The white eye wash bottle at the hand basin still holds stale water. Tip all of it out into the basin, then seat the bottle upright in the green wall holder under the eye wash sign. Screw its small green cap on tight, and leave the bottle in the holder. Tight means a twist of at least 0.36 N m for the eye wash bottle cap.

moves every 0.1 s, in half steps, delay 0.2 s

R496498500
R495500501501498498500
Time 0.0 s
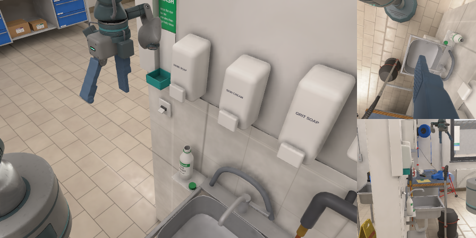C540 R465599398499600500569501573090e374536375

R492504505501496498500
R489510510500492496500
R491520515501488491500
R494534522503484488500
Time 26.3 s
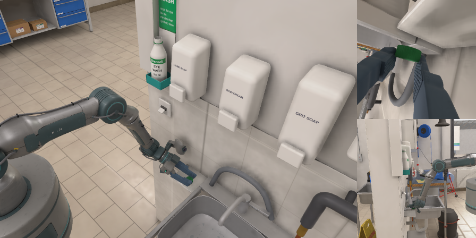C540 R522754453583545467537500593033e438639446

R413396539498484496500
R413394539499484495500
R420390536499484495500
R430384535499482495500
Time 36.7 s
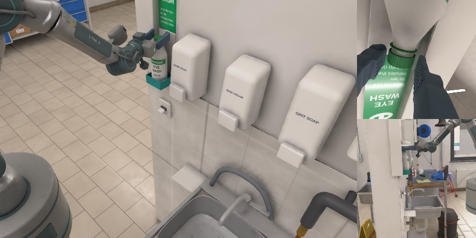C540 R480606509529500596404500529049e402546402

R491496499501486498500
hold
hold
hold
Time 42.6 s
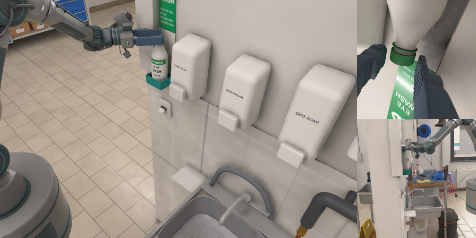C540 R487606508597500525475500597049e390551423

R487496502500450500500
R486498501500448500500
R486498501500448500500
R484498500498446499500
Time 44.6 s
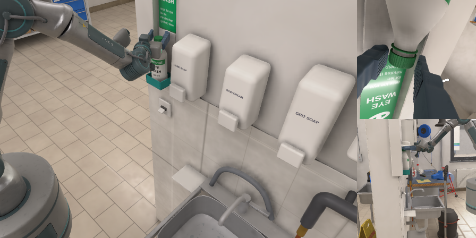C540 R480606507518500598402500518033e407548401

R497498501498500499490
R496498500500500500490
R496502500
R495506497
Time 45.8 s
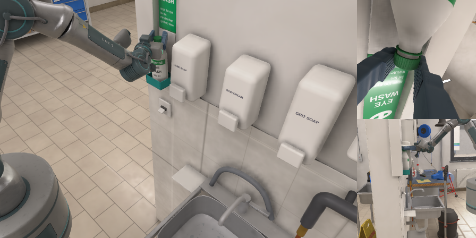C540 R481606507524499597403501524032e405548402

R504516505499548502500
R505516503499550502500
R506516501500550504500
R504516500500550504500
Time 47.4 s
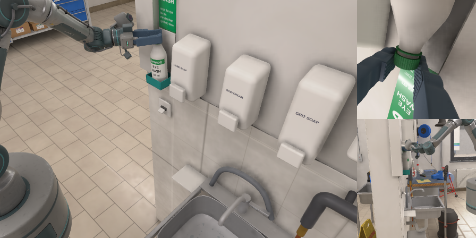C540 R488606507598498517483501598032e391553426

R501500498502500504500
hold
R495498497
hold
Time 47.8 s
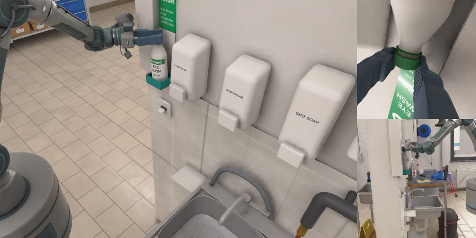C540 R488607507598500517483501598032e390553425

hold
hold
R499498497500500500517
hold
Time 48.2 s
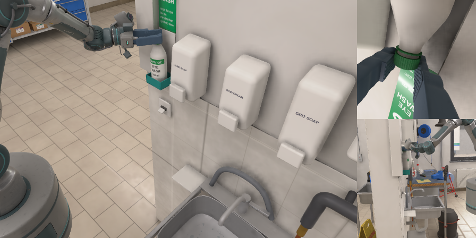C540 R488607507598500517483500598032e390553425

hold
hold
hold
hold
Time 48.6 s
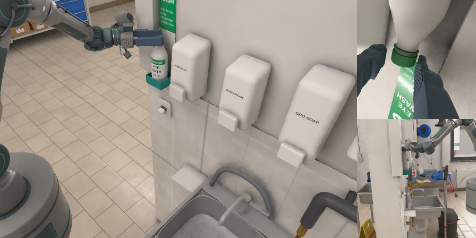C540 R488607507598500517483501598049e390553425

R497496501500498500500
R495496504500488500500
R492496505501478498500
R491496504501468498500
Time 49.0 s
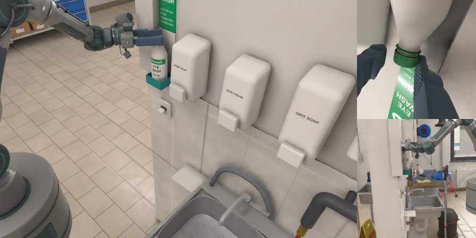C540 R487606508598500521479500598049e390552424

R489496503500458500500
R487498502500452500500
R486498501500448500500
R486498501500446500500
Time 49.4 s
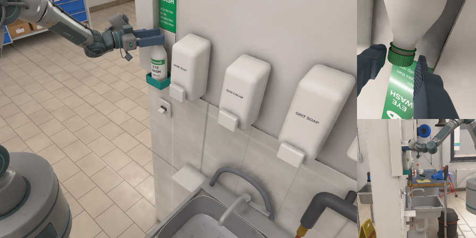C540 R485606509588499547453500588049e390547415

R485498498499446502500
R483498497499448502500
R483498497500448500500
R484498495498446499500
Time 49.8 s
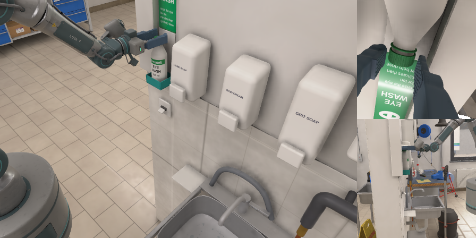C540 R482606509565500576424500565049e393544405

R486498496498446499500
R487498494500452500500
R487500494500458500500
R489498495500470500500
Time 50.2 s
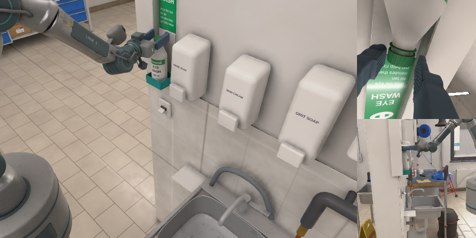C540 R480606508533500594406500533049e401546402

R490498497501480498500
R492496498501490498500
hold
hold
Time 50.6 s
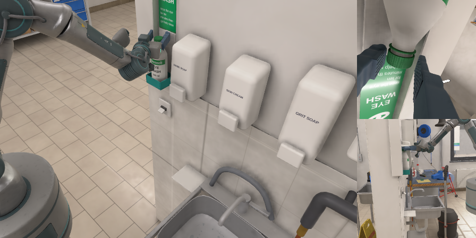C540 R479607508518500598402500518049e406548401

hold
hold
hold
hold
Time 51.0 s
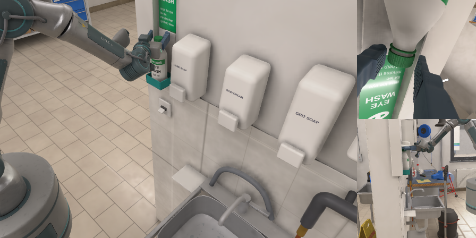C540 R479607508518500598402500518049e406548401

hold
hold
hold
hold
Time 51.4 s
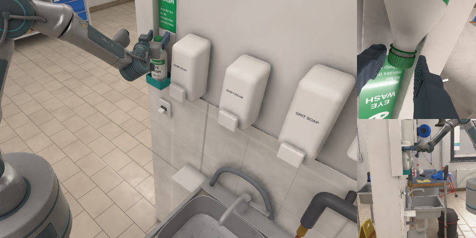C540 R479607508518500598402500518049e406548401

hold
R504498498500500500460
R509498496500500500460
R507498497500500500460
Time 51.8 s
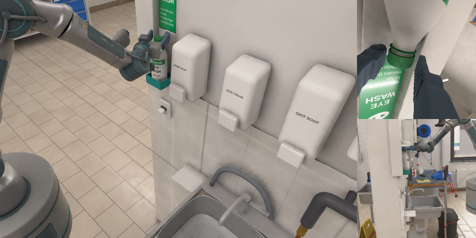C540 R479607508518500598402500518048e406548401

R499496497500500500468
hold
hold
R496502500
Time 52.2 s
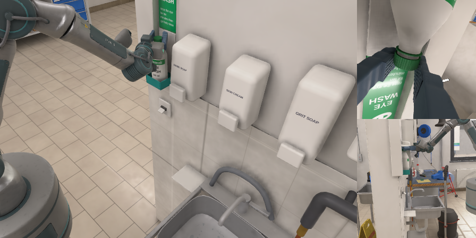C540 R481607507517500598402500517032e407548401

R496506500
R495510497
R496516500
R496516500
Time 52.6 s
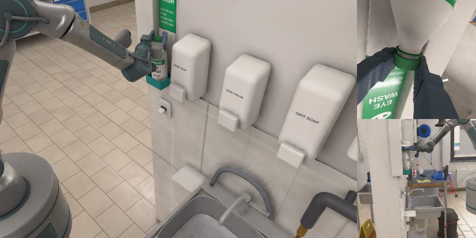C540 R480607507518499598402500518032e407548401

R497516501497502501500
R498516503497510501500
R501516503499520502500
R502514504499534502500
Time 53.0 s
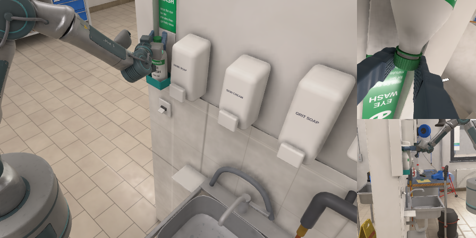C540 R481607507520499598402501520032e407548402

R504514505499544502500
R504514505499548502500
R505514503499548502500
R504514500499548502500
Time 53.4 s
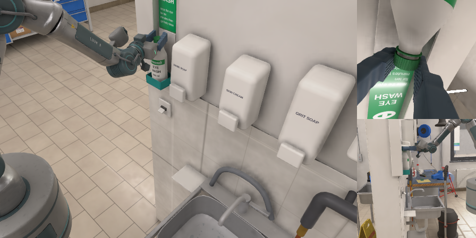C540 R482607508546499589411501546032e399546403

R505514499501548503500
R505514499500548504500
R505514499500550504500
R504514498500550504500
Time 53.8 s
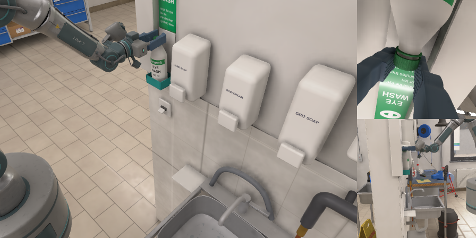C540 R485607508573498568432501573032e393545408

R504514498500550504500
R503516495501548503500
R501516494501546505500
R500516493501538505500
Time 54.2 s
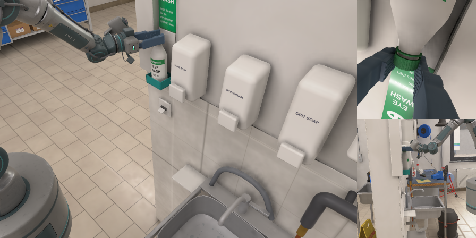C540 R487607508592498539461501592032e391549418

R499516495501528505500
R498518496502516504500
R497516498
R498508499
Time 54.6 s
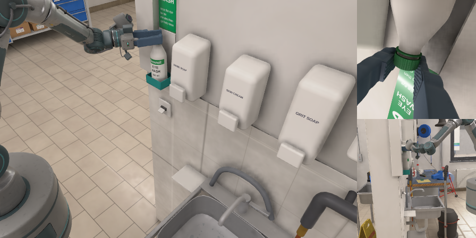C540 R488607507598498519481501598032e391553425

R501500498
R498498499
hold
hold
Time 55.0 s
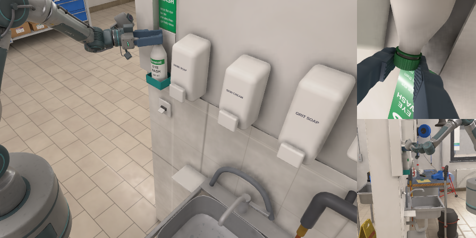C540 R488607507598500519481500598032e390553425

hold
hold
hold
R501498494
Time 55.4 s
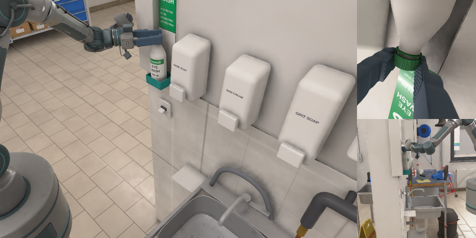C540 R488607507598499519481500598032e390553425

R502498492
hold
hold
hold
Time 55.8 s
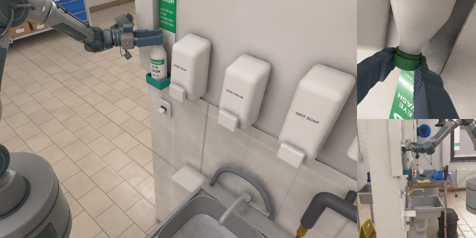C540 R488607507598499519481500598032e390552424

R499498497499500502517
hold
hold
hold
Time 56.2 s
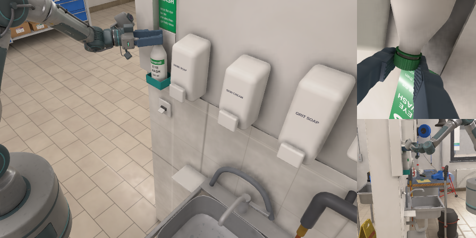C540 R488607507598500519481500598038e390552424

hold
R497496501
R496496502500496500500
R493498503500488500500
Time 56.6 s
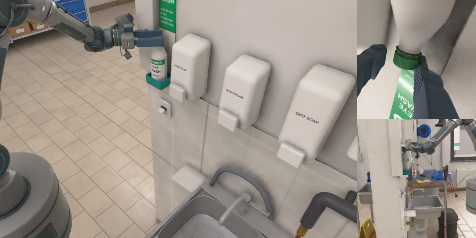C540 R488607507598500519481500598049e390552424

R493496503501478498500
R491494504501466498500
R489496503500456500500
R487496502500450500500
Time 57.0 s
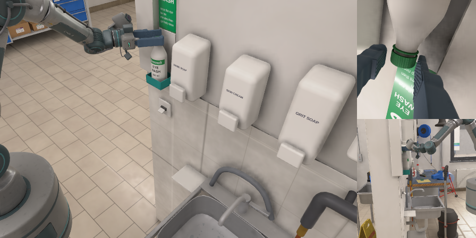C540 R487607508594499533467500594049e390550419

R486498501500448500500
R487498499500448500500
R485498498498448499500
R485498498498448499500
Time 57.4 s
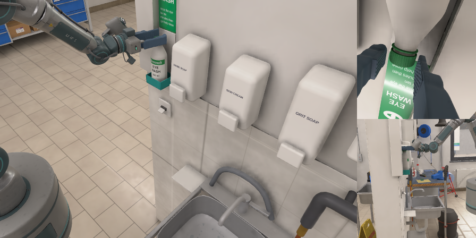C540 R484607509576499565435500576049e392545409

R483498497500446500500
R484498495500446500500
R485498493500448500500
R487498494500454500500
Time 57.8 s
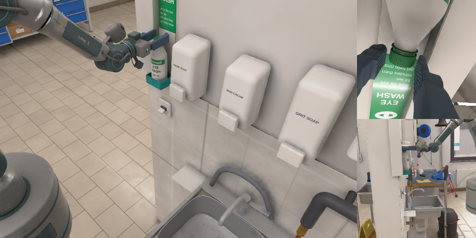C540 R481607508547500588412500547049e398545403

R487498494500462500500
R489498495500472500500
R490496497500482500500
hold
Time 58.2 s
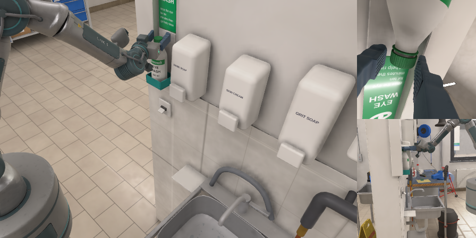C540 R480607507521500598402500521049e405547401

hold
hold
hold
hold
R495498501
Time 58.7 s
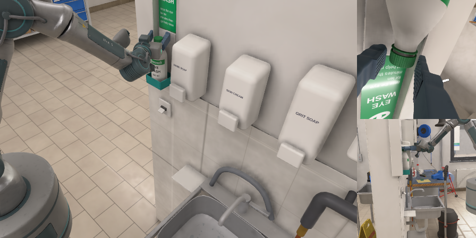C540 R479607507518500598402500518049e406548401

R493498503
hold
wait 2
R504498498500500500460
R509498496500500500460
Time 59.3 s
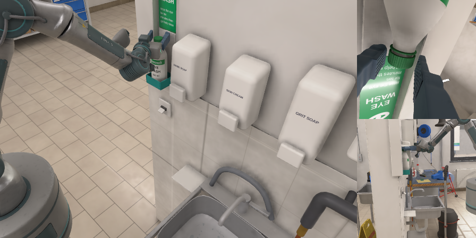C540 R479607508518500598402500518049e406548401

R507498497499500497460
R499496497499500497460
R497496498500500500500
hold
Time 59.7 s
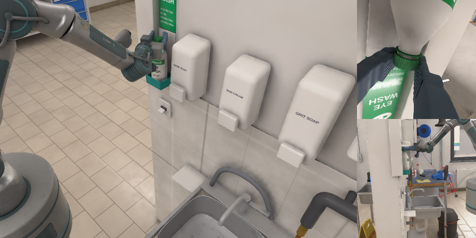C540 R481607507518500598402500518032e407548401

R496502500
R494508499
R495514497
R494518499
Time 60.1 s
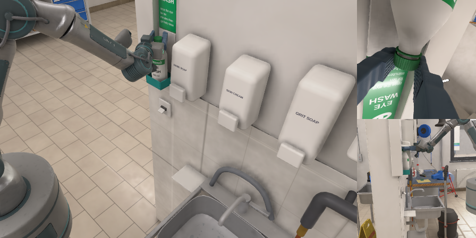C540 R481607507518500598402500518032e407548401

R496520500
R497520501
R499520502498510503500
R501522503499520502500
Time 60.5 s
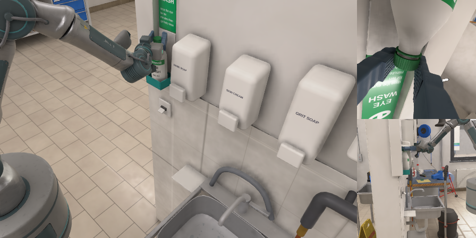C540 R480607507518499598402501518032e408549402

R501524505499534502500
R504526505498544503500
R505528503498548503500
R505530503497548505500
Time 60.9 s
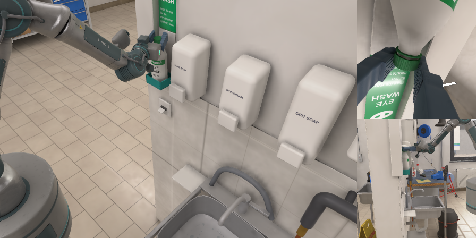C540 R482607507534498594406501534032e402547403

R505532503497550505500
R506532501499550506500
R505532499499550506500
R505532499499550506500
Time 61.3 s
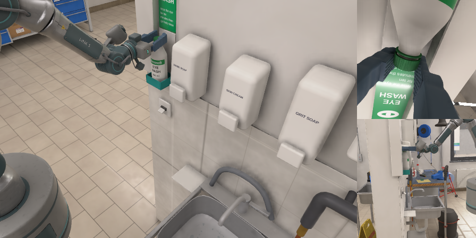C540 R484607508564497577423502564032e395546407

R505532499500550507500
R504532498500552507500
R502534497500552507500
R500534496502550508500
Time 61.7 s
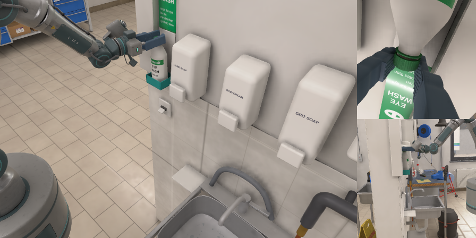C540 R486607508586497551449501586032e392548416

R498534496502542508500
R497536498502530508500
R497536498502516508500
R496536500502508508500
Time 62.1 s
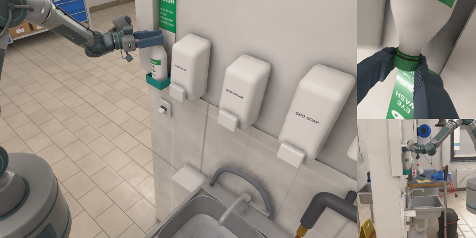C540 R488607507597496522478502598032e391553426

hold
hold
R498534499503510507500
R498536499503518507500
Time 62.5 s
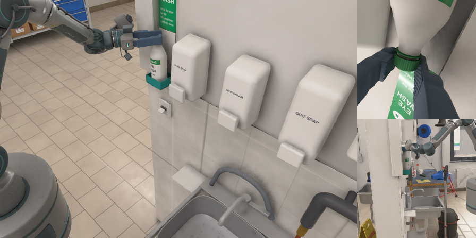C540 R488607507598497518482502598032e391554426

R498534499503522507500
R497536501503522507500
hold
R495532501
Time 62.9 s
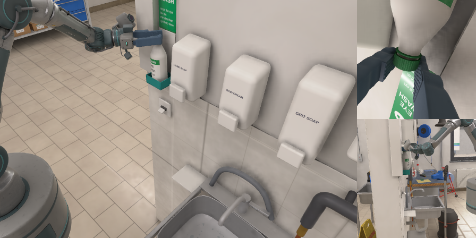C540 R488607506600497508492501600032e392557431

R498518499503504507500
R501504498
R498500499
R494498499
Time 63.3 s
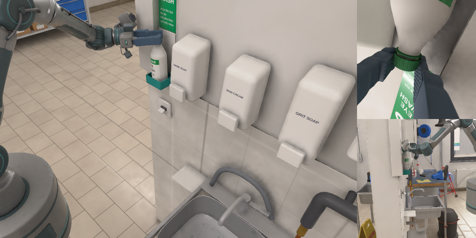C540 R489607506600498504496502600032e392557431

hold
hold
hold
hold
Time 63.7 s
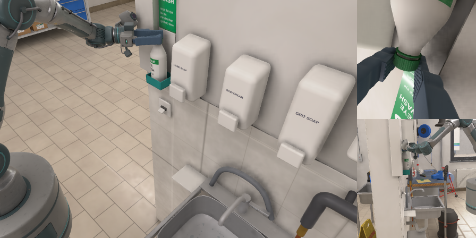C540 R489607507600500503497500600032e391557431

R500498496
R502498492
hold
hold
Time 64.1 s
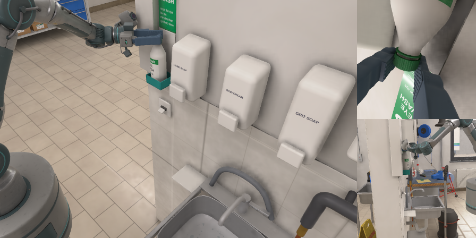C540 R489607506600500503497500600032e391557431

R498498496
hold
R498498496500500500528
hold
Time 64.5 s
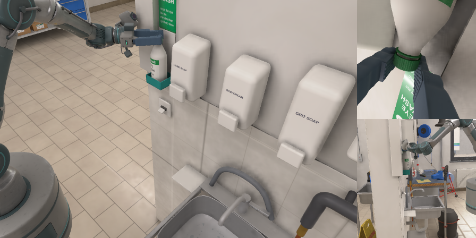C540 R489607506600499503497500600032e391557430

hold
hold
hold
hold
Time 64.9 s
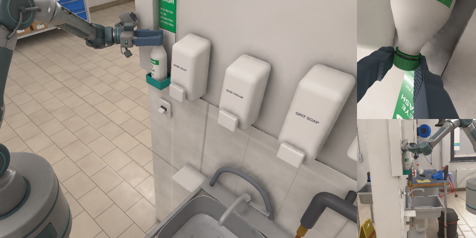C540 R489607506600499503497500600058e391557430

hold
R495496497
R487496499
R473498498
